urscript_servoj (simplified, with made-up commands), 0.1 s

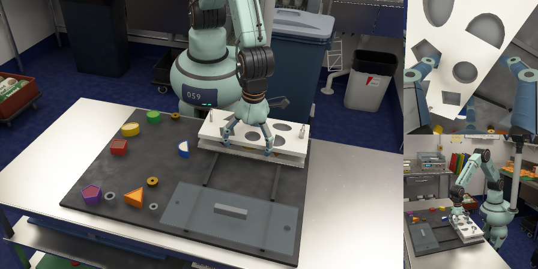R joints -29 34 96 1 50 32, 437 259 68, -9 1 -100, 99 -7 -9, 119, tips 0 -69 146, 58 33 146, -58 33 146. Torso joints 314. Base. Camera 1255 361 711, -76 -23 -61, -29 96 0
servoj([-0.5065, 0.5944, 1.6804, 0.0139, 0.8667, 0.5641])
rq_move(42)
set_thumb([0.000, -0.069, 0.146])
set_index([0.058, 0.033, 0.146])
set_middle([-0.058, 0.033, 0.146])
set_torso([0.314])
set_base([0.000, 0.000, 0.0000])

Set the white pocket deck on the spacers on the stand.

servoj([-0.5050, 0.5585, 1.6723, 0.0132, 0.9098, 0.5633])
rq_move(68)
set_thumb([0.000, -0.070, 0.147])
set_index([0.046, 0.027, 0.146])
set_middle([-0.047, 0.027, 0.146])
